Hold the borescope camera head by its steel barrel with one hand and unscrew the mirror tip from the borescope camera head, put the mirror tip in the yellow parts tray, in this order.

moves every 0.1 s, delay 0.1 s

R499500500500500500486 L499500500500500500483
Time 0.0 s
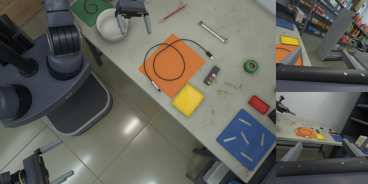C578 R440683233587507550548461421110e351616232 L498691349524507403413457475110e419643410

R505502508505500503500 L502504493503498499500
R514507520514499509472 L507512483508496497467
R522511530521498514500 L511518476512494495500
R527513536525498517473 L512521473514494495460
R529514541527499519500 L512522471515494495461
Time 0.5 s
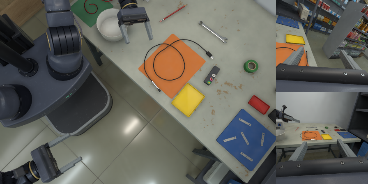C578 R447687243584509553554488417076e356617231 L502697341531518407413466464092e421641409

R530515542527499520486 L513522471515493496460
R530515542528499520500 L513523471516493496473
R529514541527500520485 L512524472516494497472
R530514542526500522500 L512526472516495498500
R530514541525500522485 L512527474516495498500
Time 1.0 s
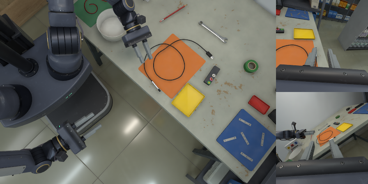C578 R463695267579513560547550428040e373621230 L509710325542542420417484447028e431639408

R529514540525500522500e536512506 L511529476516496499500
R528513539524501521496e535513508 L510531478516496500500
R524511534520501519500e529512507 L509529484513497500500
R518509527516501515500e523511505 L507524489508498500500
R510505516510501509500 L504515494504499500500
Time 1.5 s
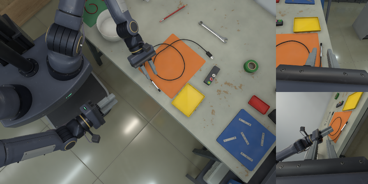C578 R478703288573517566518589457023e391628233 L516726314547561436420499440028e454645407

R503502506504500504500
L498500500501500500500
hold
R499499500
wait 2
R498498500 L498498500
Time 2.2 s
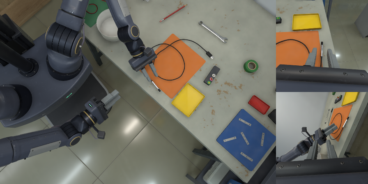C578 R479704290572518567513592463023e394630234 L517729313547562438420500440028e459649407

hold
hold
L500500500500500500494
L503507496
L505515491
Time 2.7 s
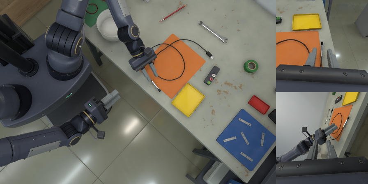C578 R479703290572518567513592463023e394630234 L517730313547563438420500439028e459649407

L505519491
L504519492500499500500
L503515495
L502512497
L500506498
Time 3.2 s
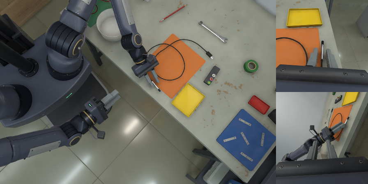C578 R479703290572518567513592463023e394630234 L520739309548562438421500439022e468665410

hold
hold
L499500500500500500478
R499499500
hold
hold
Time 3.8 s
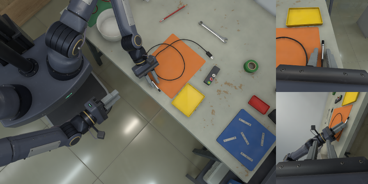C578 R479703290572518567513592463023e394630234 L521740309548562439421501439014e469667410

hold
hold
hold
hold
R502501505504501504500 L498492499500504500500
R506502509509502508500 L497485498499508500500
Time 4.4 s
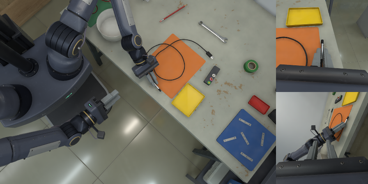C578 R479703291572518567512592463023e394630234 L520740309547562438421500439007e469667410

R507503511511502510500 L497483499498512499500
R507503511511501510500 L496484500498515499500
R507503511511501510500 L496485502497517499500
R507503511510502510500 L495485503497518499500
R507503511510502510500 L495486505497518499500
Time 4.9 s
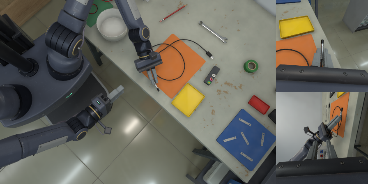C578 R484706296570518569492598482023e398633234 L519732309530559425408500462007e467646401

R507502511511502510500 L494487505497518499500
R507503511511502510500 L494488506497518499500
R508503510510502510500 L494488507498518500500
R507503511510502510500 L494488509498518500500
R507503510510502510500e509505505 L493489509497517500500
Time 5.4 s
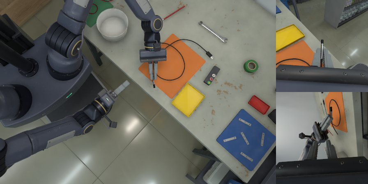C578 R489708303569519570472596502023e403637235 L516725312504555417400500495007e468638394

R507502511510502511500 L493490509497517500500
R507503511510502511500 L494490510497518500500
R508503511511502510500 L494490511497518501500
R507503510510502510500 L494491512498518501500
R507502510510502511500 L493491512498518501500
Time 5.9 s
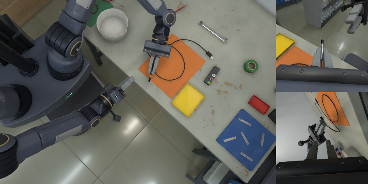C578 R493710309568520571453586521023e408641237 L513720318476551417404500528007e472641394

R507503511510503511500 L494491512497517501500
R508503511510503510500 L494491512497517501500
R508502511510502510500 L494491513498518502500
R508502510510502510500 L494491513498518502500
R507502509509502510500 L494491512498516501500
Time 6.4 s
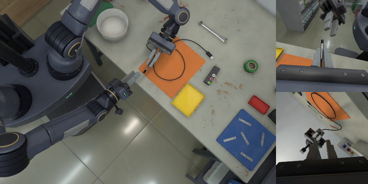C578 R498711315567521572438569538023e412646238 L511716324449546428419500558007e478647393

R504501506506501506500 L496494508499511501500
R500499502
L498499500
hold
hold
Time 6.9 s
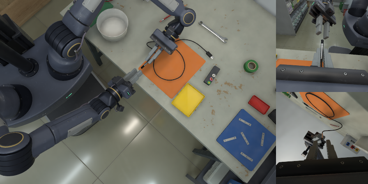C578 R500712317566521572434561543023e414648238 L509714327439545435427499568007e481650392

hold
R505501506500500500495
R510503512
R511503514
R508502510
R504501505
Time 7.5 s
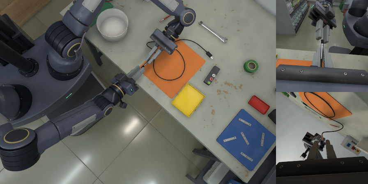C578 R503713321566521572434561543018e417651241 L509714327439545434427499568007e481650392

hold
hold
R498499500500500500483
hold
hold
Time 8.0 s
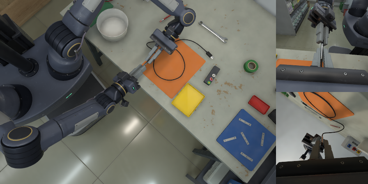C578 R505714322566521572433561543008e418652242 L509714327439545435427499568007e481650392

hold
R499499500497500497500e500496505
R499499500484496484500
R498499500470491469500
R498499500463489463500
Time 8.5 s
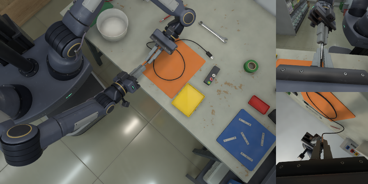C578 R505714322566521572439571535007e418650244 L509714327439545434427500568007e481650392

R498499500463489463500e502488521
R498499500462488461500
R499499500462488462500
R498500500462489462500e501491521
R498499500462489462500
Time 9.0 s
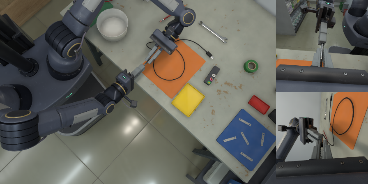C578 R505714322566521572506594467007e418644254 L509714327439545435427499568007e481650392

R498500500462489462500
R498500499462488461500e501495522
R498500499462488461500
R498500500461489461500
R498500499461489462500e501496522
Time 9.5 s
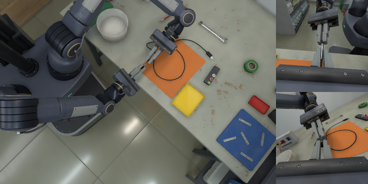C578 R505713322566520572567526431007e418640265 L509714327439545435427499568007e481650392

R498500499462489462500
R499500499462489463500e501499523
R499500499462489462500
R498500499463489462500e500500523
R498500499462489462500
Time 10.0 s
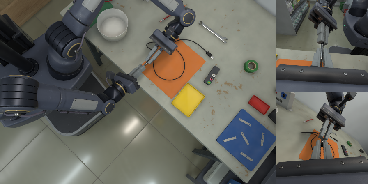C578 R504713322566520572563432462007e418639277 L509714327439545434426500568007e481650392

R499500499462490462500
R499500499461489461500e500504526
R499500498462489461500
R498499499462489462500e499506526
R498499499462489462500
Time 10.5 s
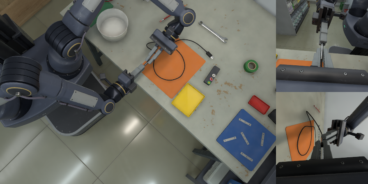C578 R504714322566520572496405530007e418640290 L509714327439545434426500568007e481650392

R498499499462490462500e499508526
R499499499462489461500
R498499499462489461500e499512527
R498499499463489462500
R498499500465490464500
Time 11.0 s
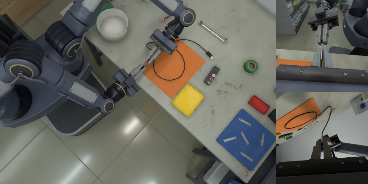C578 R504714322566521572434471569007e417645304 L509714327439544434426500568007e481650392

R498499499478494477500e498510516
R498499499492498492500
hold
hold
R498499500501500500510
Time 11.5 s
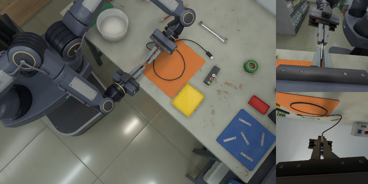C578 R504714322566521572425519563007e416649311 L509714327439544434427500568007e481650392

R498499500501500500509
hold
hold
R498500501503501503500
R499500501516505517500
R499500500530509531500e502489480
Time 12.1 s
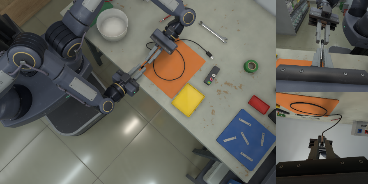C578 R504714322566521572425517564016e416649310 L509714327439545434426499568007e481650392

R499498500537511536500
R499499501538511538500e502489475
R499499501537511538500
R499499501537511538500e501491476
R499499500538511539500
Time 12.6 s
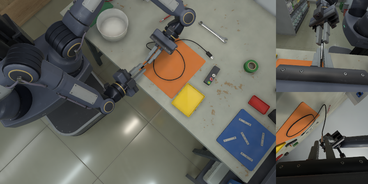C578 R504714322566521572457432560016e417642297 L509714327439545434426499568007e481650392

R499499500538511539500e502495476
R499499500538511538500
R498500501537511537500
R499499500537511538500e500498479
R499498500537511538500
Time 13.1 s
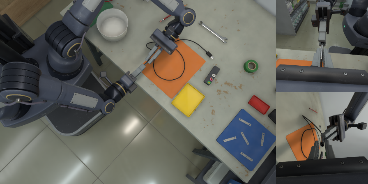C578 R505714322566520572530405499016e418639283 L509714327439545434427499568007e481650392

R498499501538511538500
R498500500537511538500e500501479
R499499500537511538500
R499499500538512538500
R499499499538512538500e500504480
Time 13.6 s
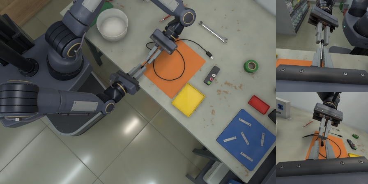C578 R505714322566521572574471440016e418639271 L509714327439545434426499568007e481650392

R498499500537511538500
R498499500537511538500
R499499500537511537500e500506481
R499500500538511538500
R499500500538511539500
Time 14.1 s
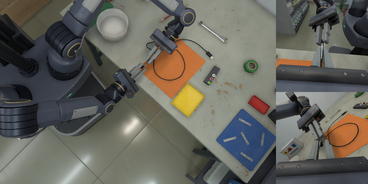C578 R505714322567521572546565439016e418642260 L509714327439545434426499568007e481650392

R498499500538512539500e499507482
R498498500537512537500
R498499500538511538500
R499500500537511537500e500512482
R499499500538511538500
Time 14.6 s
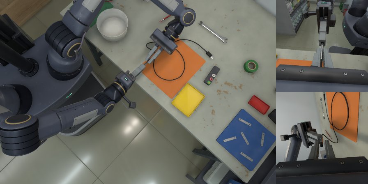C578 R504714322567521572472596498016e418647249 L509714327439545434426499568007e481650392

R498499501535510535500
R499499499522507523500e499507491
hold
R498499501501500501500
R498500500500500500484
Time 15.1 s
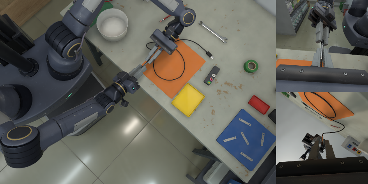C578 R505714322567521572434561544016e418651242 L509714327439545434427499568007e481650392

hold
R499499500
hold
hold
hold
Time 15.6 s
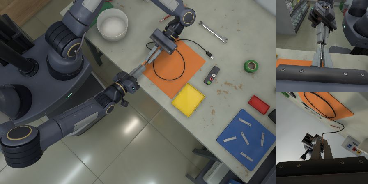C578 R505714322567521572434561544007e418651242 L509714327439545434427499568007e481650392

R499499500497499497500
R498499500484495484500
R498499501470491469500
R498499501464489463500e502488520
R498499501463488463500
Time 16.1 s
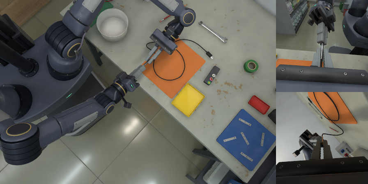C578 R505714322567521572450583522007e418649245 L509714327439545435427499568007e481650392

R498499500461488461500
R498500500462488461500e502490521
R498500500463489462500
R498500500462489462500
R498500500462489463500
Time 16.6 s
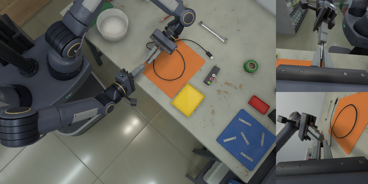C578 R505713322567520572522587455007e418643256 L509714327439545435427499568007e481650392

R498500500461488462500e501494523
R498500500461488462500
R498501500462488462500
R498501499463489462500e502497523
R498501499462489462500
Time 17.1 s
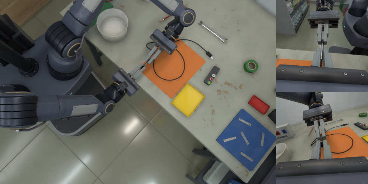C578 R504713322566520572573506432007e418640267 L509714327439545435427499568007e481650392

R498501500462489462500 L499499501
R499501499461489462500e500500523
R499500499462489462500
R498499499462489462500e500501525
R499499499461489461500
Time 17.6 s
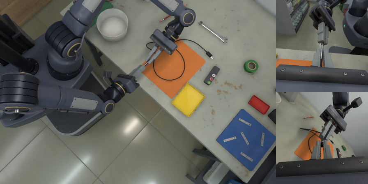C578 R504714322566520572553419474007e418639279 L509714327439545434426500568007e481650392

R499500499461489461500
R499500499462489462500e500505525
R498499499463489463500
R498499499462489461500e499507527
R498499499462489461500
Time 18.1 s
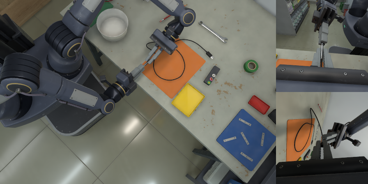C578 R504714322566521572481411542007e417641292 L509714327439545434426500568007e481650392

R498499499462489461500
R498499499463489462500e498512526
R498499500462489462500
R498499500465490465500
R498499500478493477500e500510516
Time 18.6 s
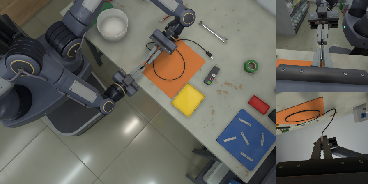C578 R504714322566521572428491569007e416646306 L509714327439544434427499568007e481650392

hold
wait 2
R498499500501500500510
R498499500501500500509
hold
hold
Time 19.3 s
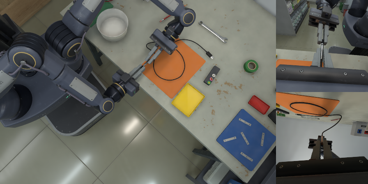C578 R504714322566521572425519563007e416649310 L509714327439544434427499568007e481650392

hold
hold
R499500500508503509500
R499500501523507524500
R499499501534510535500e501487477
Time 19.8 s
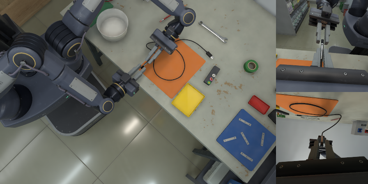C578 R504714322566521572425512565016e416648309 L509714327439545434426499568007e481650392

R499499500538511538500
R499499500538512539500e502490475
R499499500538512539500
R499499501538511538500e501493476
R499499500537511538500
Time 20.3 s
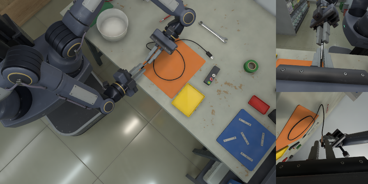C578 R504714322567521572464425555016e417641295 L509714327439545434426499568007e481650392

R499499501538511539500e501496477
R499498500538511538500
R499499500538511538500
R499499500538512538500e501499478
R498499500538511538500
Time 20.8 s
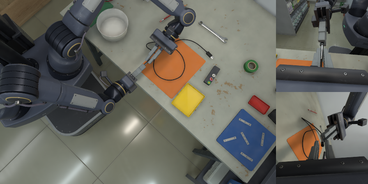C578 R505714322566521572537408492016e418639282 L509714327439545434426499568007e481650392

R498500500537511538500e501501479
R499499499537511538500
R498499500538511538500
R498499500537511537500e500504481
R499499500538511538500
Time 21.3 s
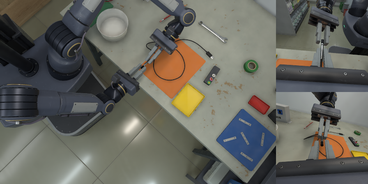C578 R504714322566521572575480436016e418640269 L509714327439545434427499568007e481650392

R499499501537511538500
R499499500538512539500e500505481
R498499500538511539500
R498500500537511538500
R499500499537512538500e500508482
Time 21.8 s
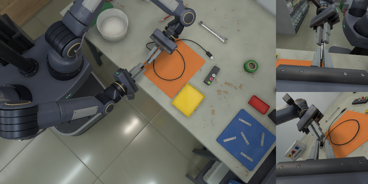C578 R504714322566521572539573443016e418642258 L509714327439545434427499568007e481650392

R498499500538512538500
R498499501538511538500
R499499500537511538500e499511483
R499499500538511538500
R498499501537511537500
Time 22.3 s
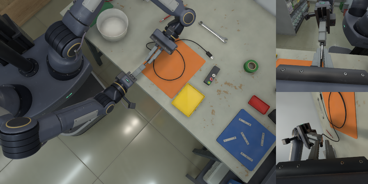C578 R505714322566521572464593506016e418648248 L509714327439545434427499568007e481650392

R498499500529509529500
R498499500514504515500
R499499500504501504500
hold
R499499500500500499484
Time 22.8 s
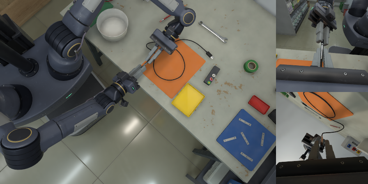C578 R504714322566521572433561544016e418652241 L509714327439545434427499568007e481650392

hold
hold
hold
hold
hold
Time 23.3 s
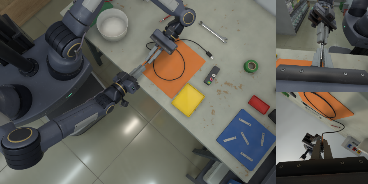C578 R505714322566521572434561544007e418652241 L509714327439545434427499568007e481650392

R498499501491497491500e501494508
R498499501476493476500
R498499501466490466500
R498500500463489463500
R498500500463489463500e502489521
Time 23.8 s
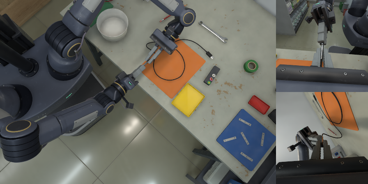C578 R504714322567521572462592509007e418648246 L509714327439545435427499568007e481650392

R498500500462488462500
R498500501463488462500
R498500500462488462500e502491522
R498500500462489463500
R498500500462489462500
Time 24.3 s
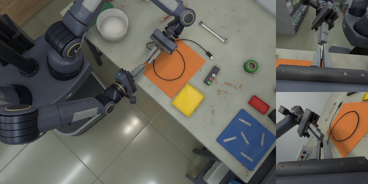C578 R504714322566521572535576445007e418643257 L509714327439545435427499568007e481650392

R498500500462489462500e501495521
R498500500462489462500
R498500500463488463500
R498500499462488462500e501497523
R498501499462489462500
